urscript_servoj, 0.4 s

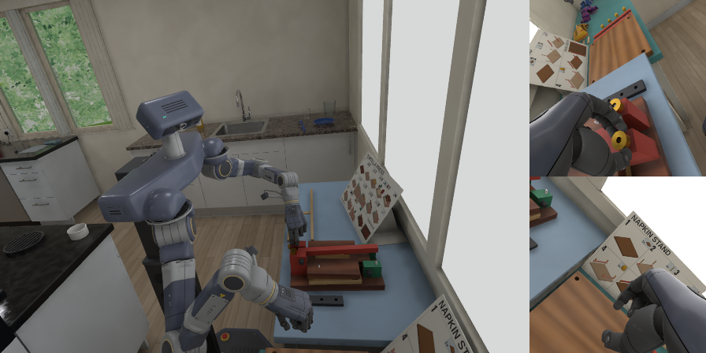R joints 73 45 -41 115 55 -105 -6, 414 -359 242, 0 0 -100, 99 17 0, 18, tips 15 24 125, 16 69 125, 7 44 74, -10 40 66, -22 39 59. L joints 60 64 -93 114 81 -65 -27, 377 95 140, 0 1 -100, -22 98 1, 21, tips 15 -30 124, 24 -66 125, 7 -66 125, -10 -41 59, -22 -39 53. Torso joints 658. Base. Camera 487 -846 887, -18 88 -43, 98 13 -13
servoj([1.2740, 0.7893, -0.7167, 2.0090, 0.9513, -1.8301, -0.1115]) # right
rq_move(208) # right
set_thumb([0.015, 0.024, 0.125]) # right
set_index([0.016, 0.069, 0.125]) # right
set_middle([0.007, 0.044, 0.074]) # right
set_ring([-0.010, 0.040, 0.066]) # right
set_little([-0.022, 0.039, 0.059]) # right
servoj([1.0441, 1.1197, -1.6158, 1.9829, 1.4117, -1.1281, -0.4733]) # left
rq_move(200) # left
set_thumb([0.015, -0.030, 0.124]) # left
set_index([0.024, -0.066, 0.125]) # left
set_middle([0.007, -0.066, 0.125]) # left
set_ring([-0.010, -0.041, 0.059]) # left
set_little([-0.022, -0.039, 0.053]) # left
set_torso([0.658])
set_base([0.000, 0.000, 0.0000])

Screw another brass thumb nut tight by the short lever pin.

servoj([1.2729, 0.7912, -0.7156, 2.0084, 0.9523, -1.8306, -0.1103]) # right
set_thumb([0.015, 0.023, 0.125]) # right
set_little([-0.021, 0.039, 0.059]) # right
servoj([1.0534, 0.9008, -1.6923, 2.2424, 0.6046, -1.3532, 0.5905]) # left
rq_move(207) # left
set_thumb([0.015, -0.033, 0.124]) # left
set_index([0.023, -0.064, 0.125]) # left
set_middle([0.007, -0.064, 0.125]) # left
set_ring([-0.010, -0.040, 0.066]) # left
set_little([-0.021, -0.039, 0.059]) # left
set_base([0.000, 0.000, 0.0001])
